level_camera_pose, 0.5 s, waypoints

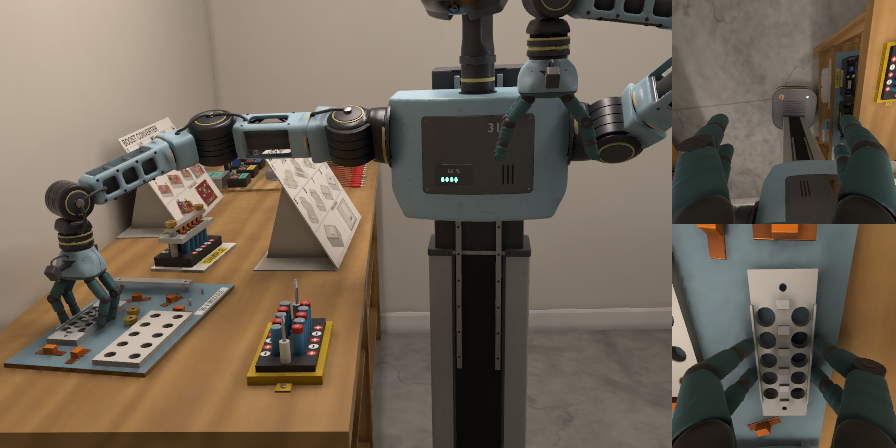R -486 502 1221, 0 100 0, -97 0 23, 56, tips 19 -36 131, 19 36 131, -19 36 131, -19 -37 131. L 302 203 1051, 0 100 0, -98 0 20, 112, tips 19 66 131, 19 -66 131, -19 -66 131, -19 66 131. Base. Camera 1390, -1 28 96, 100 5 0
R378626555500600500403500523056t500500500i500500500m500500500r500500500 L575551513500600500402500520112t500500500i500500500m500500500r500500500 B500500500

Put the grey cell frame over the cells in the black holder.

R383618554500600500402500522038t500523495i500464489m500464489r500535490 L576551513500600500402500520112
